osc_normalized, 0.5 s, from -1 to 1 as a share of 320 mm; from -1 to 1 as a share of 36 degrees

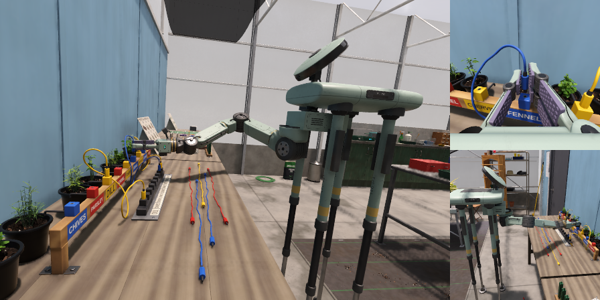R 937 -44 995, 97 22 -3, 22 -97 0, 12. Base. Camera 682 1023 1174, -14 -98 -16, -99 13 8

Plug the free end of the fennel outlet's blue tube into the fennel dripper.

[0.004, -0.001, -0.063, -0.018, 0.011, -0.001, 1.00, 0.000, 0.000, 0.000]
